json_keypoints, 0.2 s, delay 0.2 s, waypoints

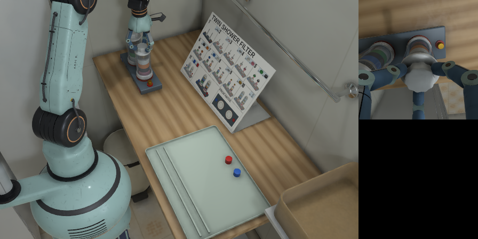R 379 -352 1040, 0 0 -100, -85 53 0, 40, tips 0 -27 146, 25 15 146, -24 15 146. Base. Camera -811 -106 1950, 63 -22 -75, -32 -95 1
{"arm": {"points": [378.8, -351.9, 1159.5, 404.5, -367.7, 1039.5, 353.5, -335.6, 1039.5], "thumb": [0.0, -26.7, 146.2], "index": [25.2, 14.7, 146.5], "middle": [-24.4, 14.7, 146.2]}, "base": [0.0, 0.0, 0.000]}

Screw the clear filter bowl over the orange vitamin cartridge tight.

{"arm": {"points": [379.2, -351.1, 1159.8, 407.6, -367.8, 1039.8, 351.2, -333.9, 1039.8], "thumb": [0.0, -31.7, 146.4], "index": [26.5, 15.4, 146.2], "middle": [-26.4, 15.6, 146.1]}, "base": [0.5, 0.0, 0.000]}
